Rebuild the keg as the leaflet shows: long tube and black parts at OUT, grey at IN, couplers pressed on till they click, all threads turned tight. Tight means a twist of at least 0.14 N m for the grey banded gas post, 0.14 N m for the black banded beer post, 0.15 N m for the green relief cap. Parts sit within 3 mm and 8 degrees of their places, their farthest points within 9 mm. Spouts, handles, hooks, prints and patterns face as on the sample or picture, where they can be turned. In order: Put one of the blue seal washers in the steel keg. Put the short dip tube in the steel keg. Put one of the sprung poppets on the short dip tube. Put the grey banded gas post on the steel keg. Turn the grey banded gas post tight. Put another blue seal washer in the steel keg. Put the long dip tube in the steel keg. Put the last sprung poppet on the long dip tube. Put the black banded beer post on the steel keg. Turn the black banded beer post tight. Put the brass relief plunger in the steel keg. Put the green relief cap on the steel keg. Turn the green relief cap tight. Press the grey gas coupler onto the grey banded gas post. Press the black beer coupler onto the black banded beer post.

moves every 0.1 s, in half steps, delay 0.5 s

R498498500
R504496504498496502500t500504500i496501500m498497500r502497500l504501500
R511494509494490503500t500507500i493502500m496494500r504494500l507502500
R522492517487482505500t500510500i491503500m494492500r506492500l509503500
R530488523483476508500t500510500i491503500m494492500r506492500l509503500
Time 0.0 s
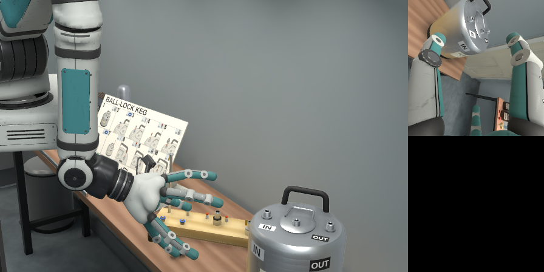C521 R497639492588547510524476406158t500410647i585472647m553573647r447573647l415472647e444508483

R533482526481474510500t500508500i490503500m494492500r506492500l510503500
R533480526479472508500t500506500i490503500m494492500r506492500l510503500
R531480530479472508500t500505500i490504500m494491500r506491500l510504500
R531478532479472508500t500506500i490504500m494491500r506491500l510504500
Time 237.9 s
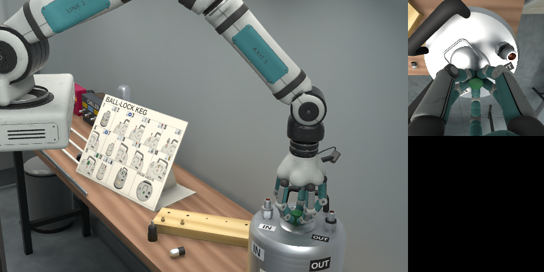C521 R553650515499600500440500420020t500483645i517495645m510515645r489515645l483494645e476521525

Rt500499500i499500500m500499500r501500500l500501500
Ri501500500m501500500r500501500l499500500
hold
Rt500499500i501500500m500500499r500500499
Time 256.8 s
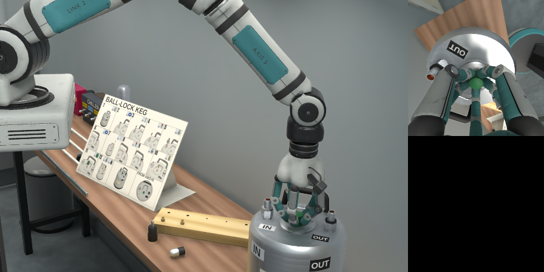C521 R553650515500600500439500580021t500482646i517494645m512515646r488516645l482495645e476521525

R500498500500596500500
R500500500500596498500
R500500500498594498500
R500500500500594500500
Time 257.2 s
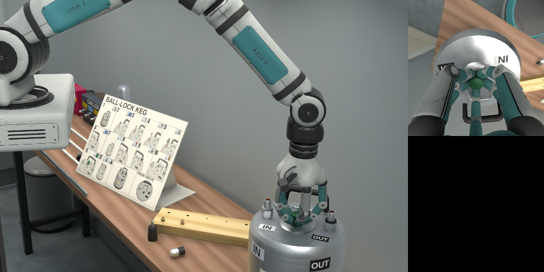C521 R553651515500600500508500600021t500483646i517494645m512515646r489515645l483495645e477521525

R502500498500592500500t500519488m481478481
R500500498500574500500
R500500498500552500500i478511484m479480481l523504485
R500500498500536498500
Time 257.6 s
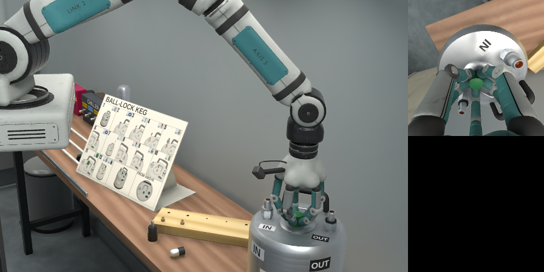C521 R552651515500600500573500569020t500482646i517494645m512514646r489515645l483494645e476521525

R500500498500524498500i478512484m478481481r512479485l524502485
hold
Ri478513484m476482481r510478485l524501486
hold
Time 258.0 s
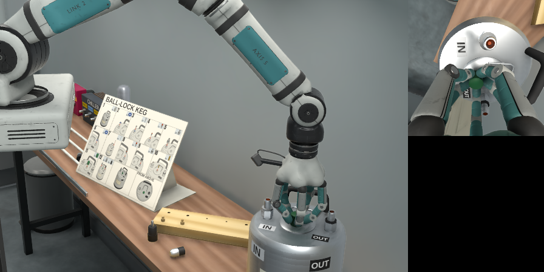C521 R553651515499600500599501514020t500483646i516492645m513513646r491516645l483496645e477521525

Ri479514484m475483481l524499486
R498498500500500500500
Ri479515484r509477485l524498486
hold
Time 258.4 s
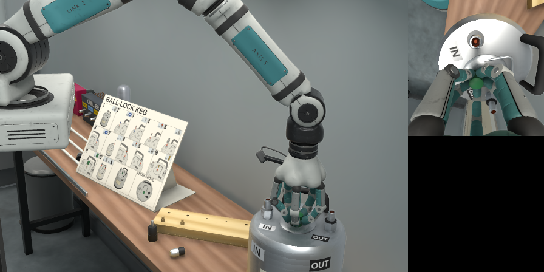C521 R553651515500600500600500500020t500483645i516492645m514512646r491516644l483496644e477521525

Ri479516484m474483480l525498485
Rt501517490i481513487m477485484r510482488l522499488
R500500498t500507497i492506496m491493495r503491496l509499496
Rt500499500i500499500m500499500r500499500l500501500
Rm500501500r499500500l499500500
Rt500500499i500501499r499501499
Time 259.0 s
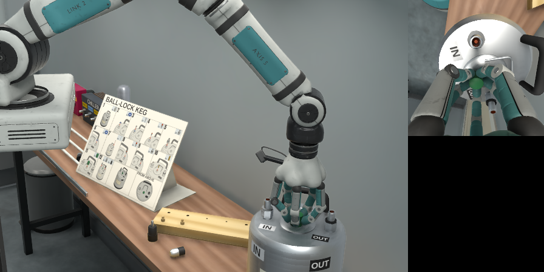C521 R553651515500600500600500501021t500482646i517492645m514513646r491516645l482496645e477521525

Rt500500499i500501499m499501499l499499499
Rt500499499i502501499m500502499r498502499l498499499
Rt500495500i506501500m502507500r496504501l494497500
Rt500493501i508501501m501509501r495504502l494497502
Rl496497502
R498498500t500498500i503501501
R498496500m499501500
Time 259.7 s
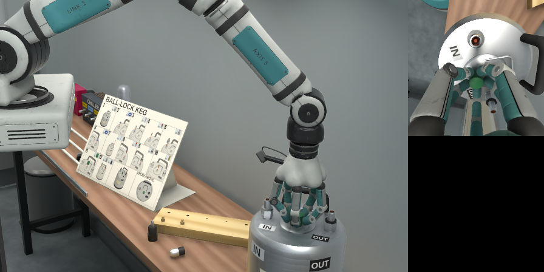C521 R553651515500600500600500501025t500479646i519490645m516514646r490518644l480496644e477521525

R498482500
R498464500
R498448500
R498440500
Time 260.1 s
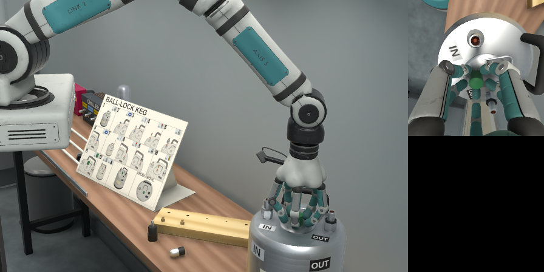C521 R553651515500600500600500500038t500473646i526491646m517522647r485521646l475492646e477521525

R498450500
R496468500
R498484498
R498492498
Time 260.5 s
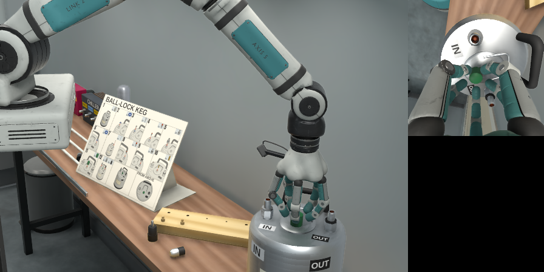C521 R553642515500600500600500500037t500473646i526492646m516522647r485521646l475492646e474517525

hold
hold
hold
B498504500
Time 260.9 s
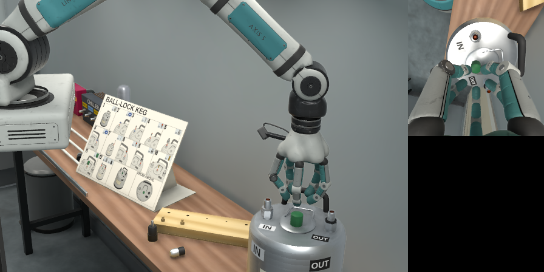C521 R553637515500600500600500500037t500473646i526492646m516522647r485521646l475492646e471513525

B495511500
B491520500
R495496506 B487529500
B483536500
B481542500
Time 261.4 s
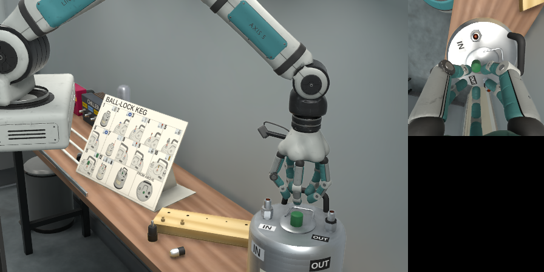C521 R553636515500600500600500500037t500473646i526492646m516522647r485521646l475492646e471513526

B479546500
B478548500
B477548500
B478547500
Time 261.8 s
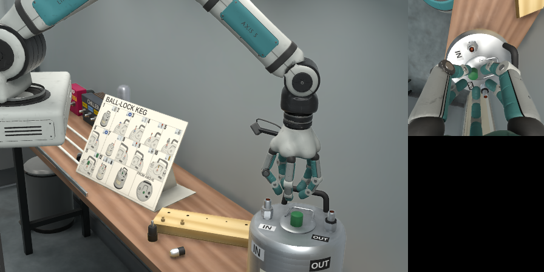C521 R545636526500600500600500500037t500473646i526492646m516522647r485521646l475492646e463513537

B480545500
B482540500
B484534501
B487527501
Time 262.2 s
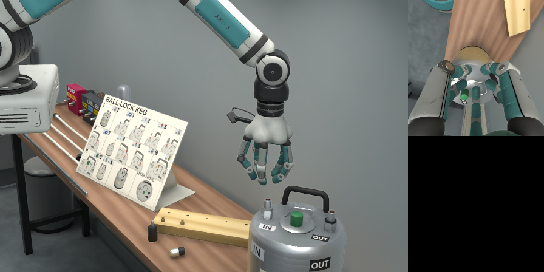C521 R534636543500600500600500500037t500473646i526492646m516522647r485521646l475492646e450513556

B491519500
B496510500
hold
hold
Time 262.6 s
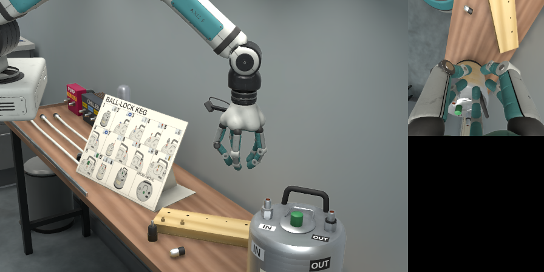C521 R522636561500600500600500500037t500473646i526492646m516522647r485521646l475492646e439513572

hold
hold
hold
hold
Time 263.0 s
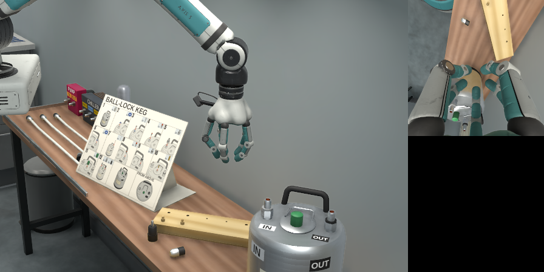C521 R517636567500600500600500501037t500473646i526492646m516522647r485521646l475492646e436513577

hold
hold
R489498513498500496500
R476498532499500492500
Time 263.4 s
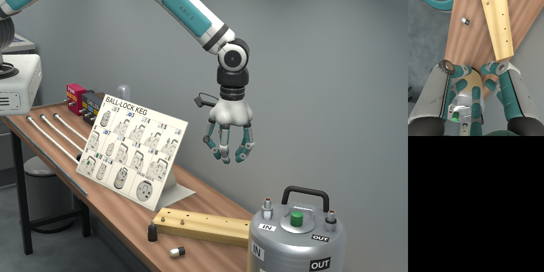C521 R517636567500600500600500501037t500473646i526492646m516522647r485521646l475492646e436513577

R466496553500498486500
R456498568500498482500
R449498579500498480500
R444498586501498476500
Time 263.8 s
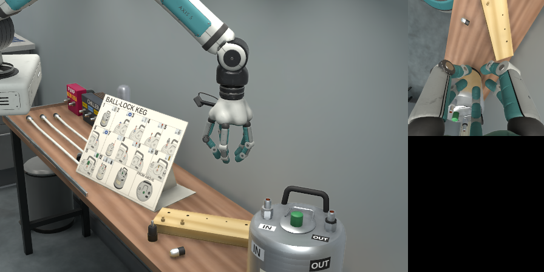C521 R517637568501600500600499500037t500473646i526492646m516522647r485521646l475492646e435512578

R442498590505498476500
R440498590507498477500
R442500588509496477500
R440500588511496477500
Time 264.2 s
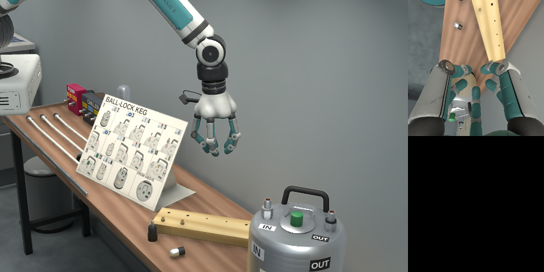C521 R507636585516599499599484502037t500473646i526492646m516522647r485521646l475492646e427502585

R440500586513496477500
R438498586514496479500
R438498588516496482500
R436500589518496482500
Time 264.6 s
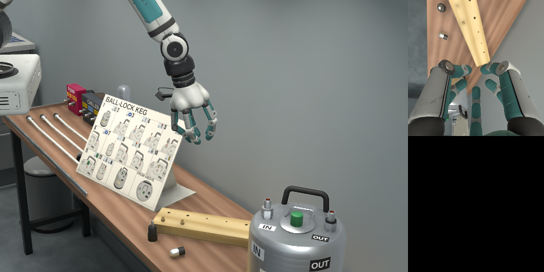C521 R494636605534594505594466503037t500473646i526492646m516522647r485521646l475492646e417494593

R434500587520494486500
R434500583519492490500
R435500581519492496500
R433500579518492500500
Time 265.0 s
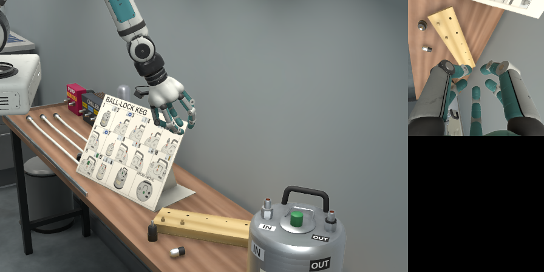C521 R483636622547587514588453501037t500473646i526492646m516522647r485521646l475492646e410491600

R431498579516492504500
R431498579515492508500
R429498577513492511500
R429498575509492513500
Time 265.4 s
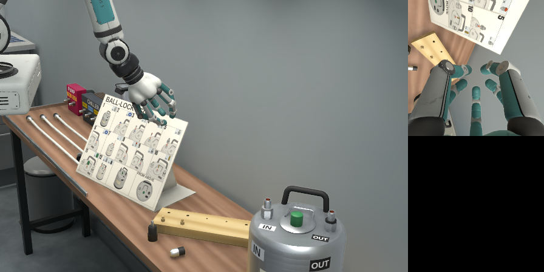C521 R469636642553581528584446498037t500473646i526492646m516522647r485521646l475492646e405490608

R429498575506492517500
R427498574502492518500
R427498574498494520500
R425496574495494524500
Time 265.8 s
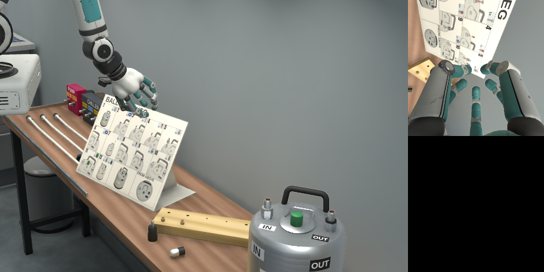C521 R453636660547579539587450497037t500473646i526492646m516522647r485521646l475492646e399490615

R424496572491494523500
R424496570487494523500
R426498566486494521500
R431498561484496516500
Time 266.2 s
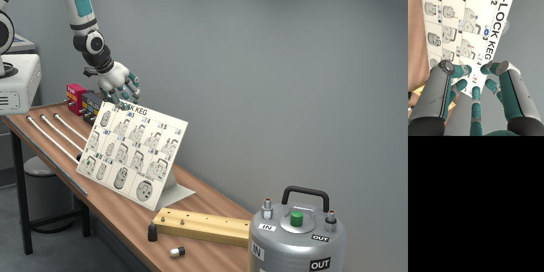C521 R437636678534584542593462501037t500473646i526492646m516522647r485521646l475492646e392489621

R425498562482498514500
R420496564482498514500
R416498565480496514500
R416498565478496514500
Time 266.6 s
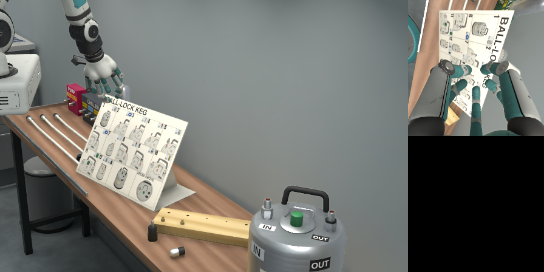C521 R420636693518592535597478507037t500473646i526492646m516522647r485521646l475492646e386490626

R418504565479498512500
R424514568479498510500
R436532569481498506500
R454552571485500504500
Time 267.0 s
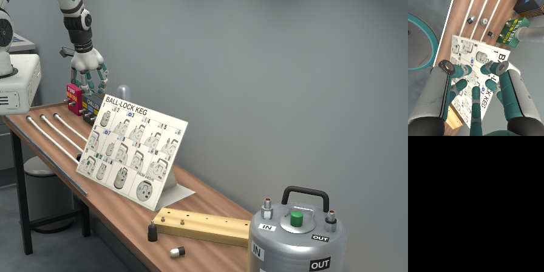C521 R400636709507598519599491512037t500473646i526492646m516522647r485521646l475492646e380494635

R477570564492500503500
R500582556
R519586546
R532588540502500500500
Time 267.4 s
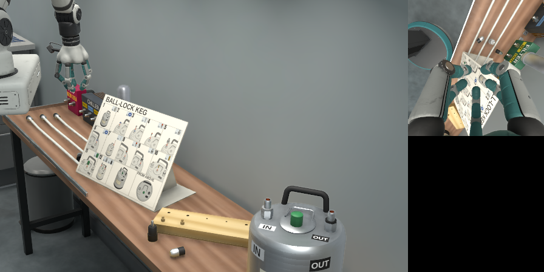C521 R386640723501600504599498514037t500473646i526492646m516522647r485521646l475492646e375505649

R534584534
R531576528
R526562523
R522550519
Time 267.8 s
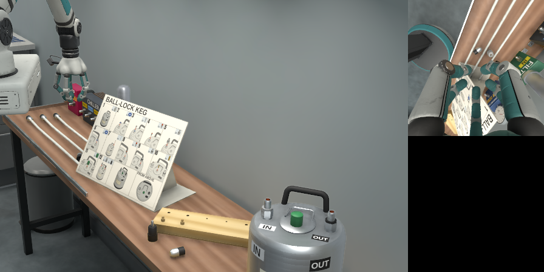C521 R385661737500600499599500514037t500473646i526492646m516522647r485521646l475492646e375524663

R517534512
R509522507
R504510502
hold
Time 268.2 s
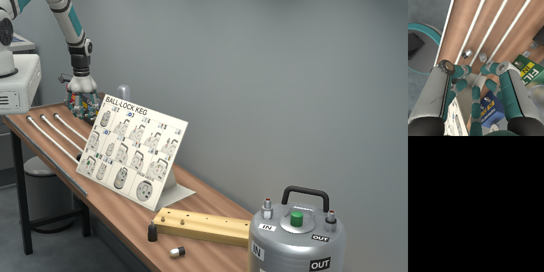C521 R391676743500600499599500514037t500473646i526492646m516522647r485521646l475492646e379542670

R500498498
hold
hold
hold
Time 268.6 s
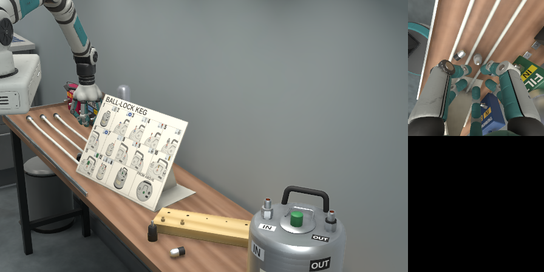C521 R393682745500600500599500514037t500473646i526492646m516522647r485521646l475492646e380549672

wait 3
R500516498
R500538500
R500556500
R500564502
R500560500
R500552500
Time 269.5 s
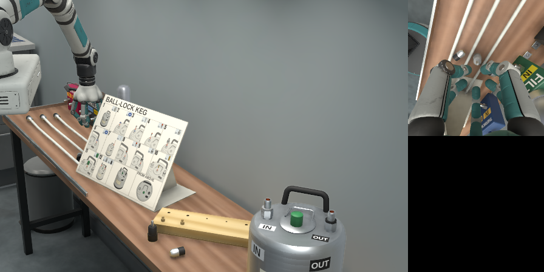C521 R394683746500600500599500514037t500473646i526492646m516522647r485521646l475492646e381550672

R500546498
R500542498
R500530498
R498520498
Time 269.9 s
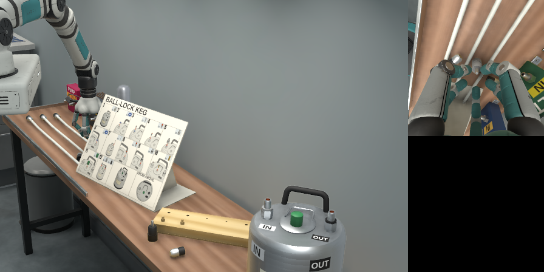C521 R394697746500600500599500514037t500473646i526492646m516522647r485521646l475492646e381563673

R498508498
hold
hold
Rt500502500i497501500m498497500r501498500l503501500
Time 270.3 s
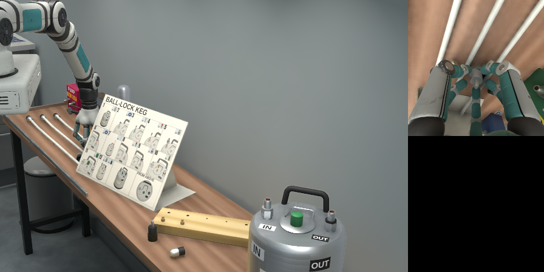C521 R394706746500600500599500514037t500473646i526492646m516522647r485521646l475492646e381573673

Rt500506500i494502500m496494500r503495500l506502500
Rt500509500i491503500m497496500r505493500l504501500
Rt500504500i495501500m497496500r502497500l504501500
Rt500504500i495501500m497496500r502496500l504501500
Rt500501500i499500500m499498500r501499500l502501500
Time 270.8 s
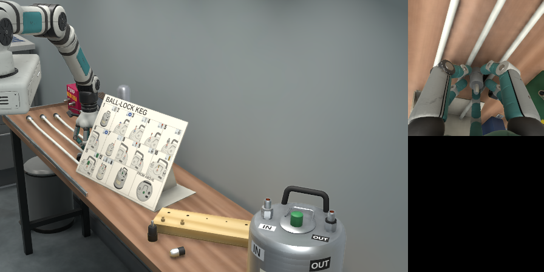C521 R394708746500600500599500514037t500473646i526492646m516522647r485521646l475492646e381574673

Rt500507496i489504494m494491494r507491494l510503494
Rt500514492i479507487m488483487r513483487l519506488
Rt500517490i475508483m486480484r515480484l522507485
Rt500513492i480507487m488484488r512483488l518506489
